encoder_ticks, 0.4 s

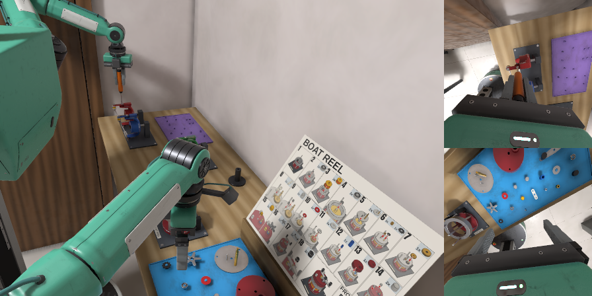R joints 69 53 -69 115 -100 98 -121, 517 -256 999, 0 0 -100, 0 -100 0, 110. L joints 59 131 -79 123 98 -68 83, 202 643 1028, -1 4 -100, 100 0 -1, 19. Torso joints 681. Base. Camera 530 -764 1536, 9 86 -50, 100 -6 8
2835,2656,1258,3359,915,3167,669,110,2714,3534,1149,3442,3163,1274,2989,19,681,0,0,2048

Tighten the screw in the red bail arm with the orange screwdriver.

2835,2656,1258,3359,915,3167,670,110,2723,3538,1140,3436,3171,1276,2882,0,680,0,0,2048
